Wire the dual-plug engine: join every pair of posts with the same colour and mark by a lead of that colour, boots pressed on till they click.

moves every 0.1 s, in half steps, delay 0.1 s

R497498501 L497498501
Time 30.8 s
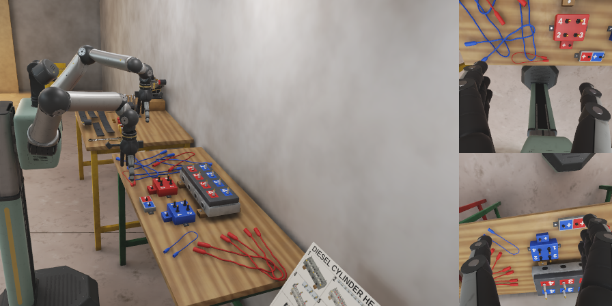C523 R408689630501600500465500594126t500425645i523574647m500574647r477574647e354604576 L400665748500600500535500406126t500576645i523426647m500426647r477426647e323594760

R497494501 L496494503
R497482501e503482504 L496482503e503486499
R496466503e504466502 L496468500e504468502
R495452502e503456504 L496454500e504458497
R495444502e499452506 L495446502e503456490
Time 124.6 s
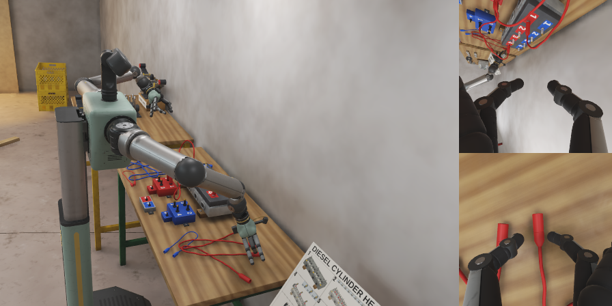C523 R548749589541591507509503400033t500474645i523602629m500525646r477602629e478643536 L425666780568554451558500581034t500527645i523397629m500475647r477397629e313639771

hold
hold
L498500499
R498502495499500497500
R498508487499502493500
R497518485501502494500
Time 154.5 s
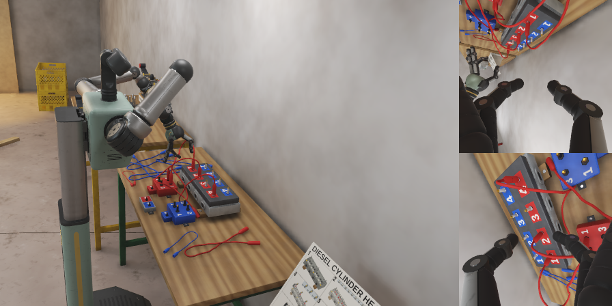C523 R461689689548588501412548498050t500466645i523601630m500533647r477603629e457581638 L425667780568554451558500581034t500527645i523397629m500475647r477397629e313639771

hold
hold
hold
hold
hold
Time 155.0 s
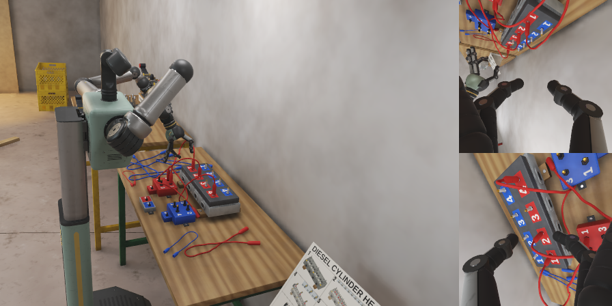C523 R461689689548588501412548498050t500466645i523601630m500533647r477603629e457581638 L425667780568554451558500581034t500527645i523397629m500475647r477397629e313639771

hold
hold
R483500482501496503500
R467506469499488506500
R465516472496474516500
R467526480491460525500
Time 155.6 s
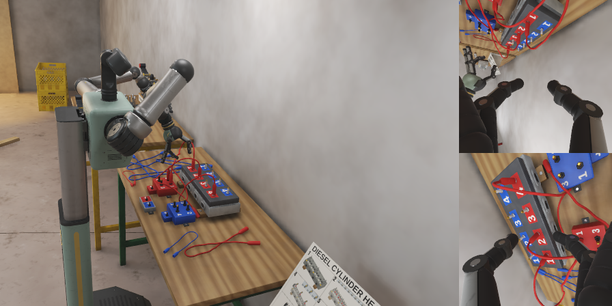C523 R458690686546589503411546494050t500466645i523601630m500533647r477603629e458581637 L425667780568554451558500581034t500527645i523397629m500475647r477397629e313639771

R476536490488452530500
R483540498488452530500
R483544502488450530500e548536478
R483546502489450528500e542538484
R484550500493450526500e540542489
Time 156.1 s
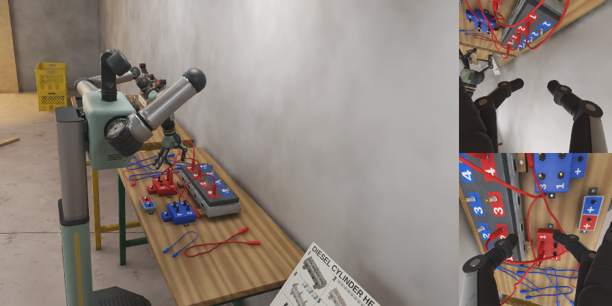C523 R451700685519598507414520452050t500466645i523601630m500533647r477603629e471588628 L426667780568554451558500581034t500527645i523397629m500475647r477397629e313639771

R486558497496450525500
R490574497496456520500
R492588498496466516500
R494578499497482510500
R496554498
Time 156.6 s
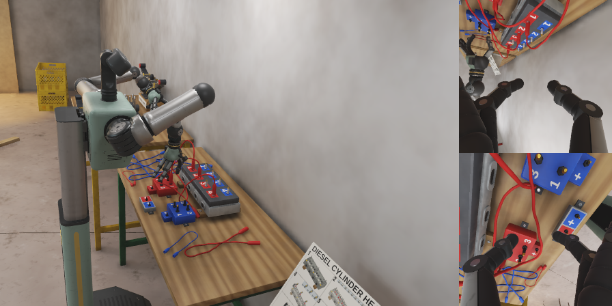C523 R448719685496600505439501421050t500466645i523601630m500533647r477603629e481603630 L425667780568554451558500581034t500527645i523397629m500475647r477397629e313639771

R497526496502500501500
R498506495
hold
hold
R497528501e497516519
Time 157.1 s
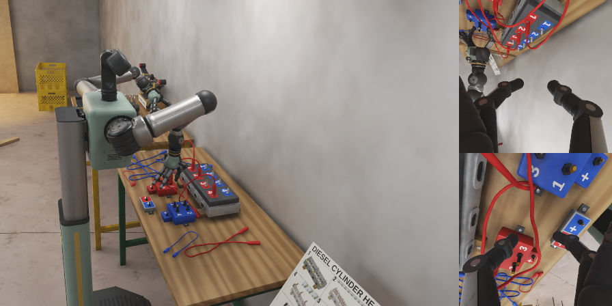C523 R448727685494600505441500419050t500466645i523601630m500533647r477603629e483609631 L425667780568554451558500581034t500527645i523397629m500475647r477397629e313639771

R495556502
R495566502
R496562500
R496536498
R497510496
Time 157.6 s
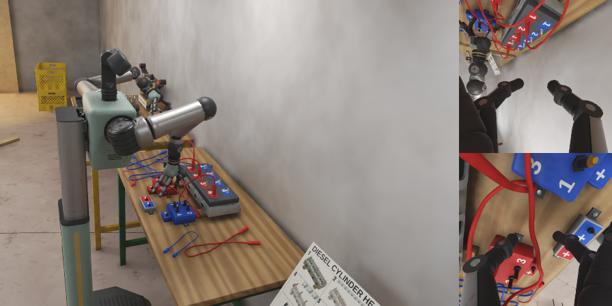C523 R447740686494600504441500419050t500466645i523601630m500533647r477603629e483618637 L425667780568554451558500581034t500527645i523397629m500475647r477397629e313639771

hold
Rt500502500i500501499m500498500
Rt500505500m500495500
hold
R499500497t500505500i500502498m500495500
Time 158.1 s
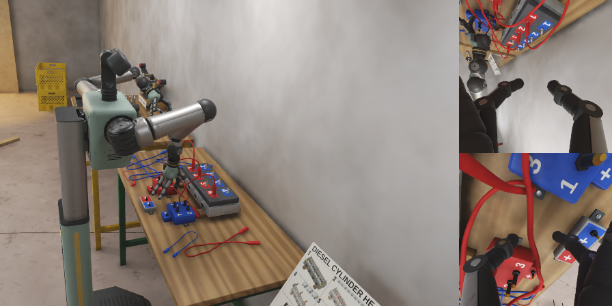C523 R447741686494600504441500419047t500467645i523601631m500532647r477603629e483619638 L425667780568554451558500581034t500527645i523397629m500475647r477397629e313639771

Rt500505500m500495500
Rt500505500m500495500
Rt500505500m500495500
R499498497t500505500m500495500
Rt500505500m500495500
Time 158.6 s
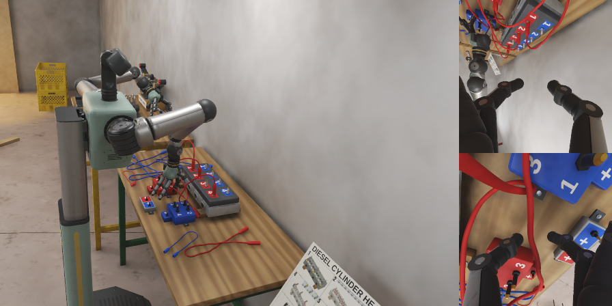C523 R447742686494600504441500419033t500473645i523600631m500524647r477603629e483620638 L425667780568554451558500581034t500527645i523397629m500475647r477397629e313639771

Rt500505500m500495500
Rt500505500m500495500
Rt500505500m500495500
Rt500505500m500495500
Rt500505500m500495500
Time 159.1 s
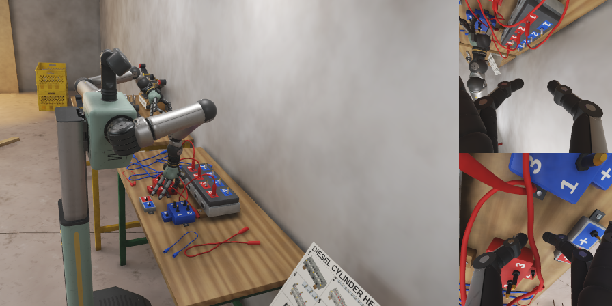C523 R447741686494600504441500419020t500480645i523600631m500517647r477603629e483619638 L425667780568554451558500581034t500527645i523397629m500475647r477397629e313639771

Rt500505500m500495500
Rt500505500m500495500
Rt500505500m500495500
Rt500505500m500495500
Rt500505500m500495500
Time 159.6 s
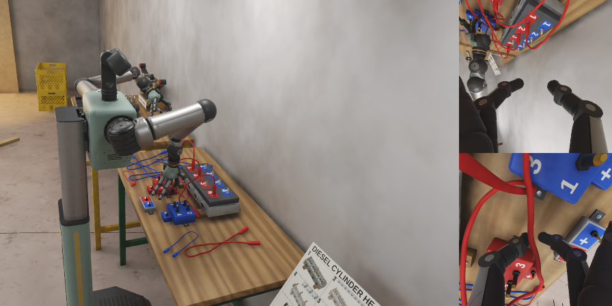C523 R447741686494600504441500419006t500487645i523600631m500511647r477603629e483619638 L425667780568554451558500581034t500527645i523397629m500475647r477397629e313639771

Rt500505500m500495500
Rt500505500
Rt500504499i500502498m500494498r500499501
Rt500508497i500499501m500488495r500497503
Rt500504498i500496503m500493497r500494505
Rr500494505
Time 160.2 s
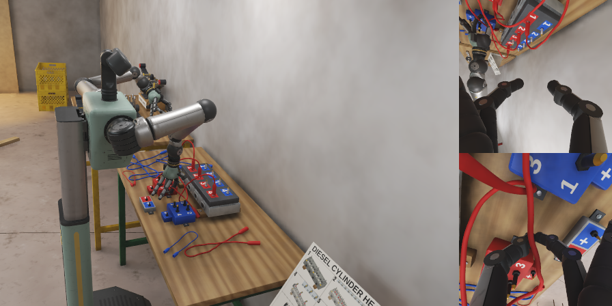C523 R447741686494600504441500419000t500492645i523599632m500505647r477601630e483619638 L425667780568554451558500581034t500527645i523397629m500475647r477397629e313639771

R499494497
R502474492i500496502r500496503
R505450487t500503498i500495503
R508420481i500495503m500495497r500497502e496436466
R511398474498500499500t500505497i500498501m500492496r500498502
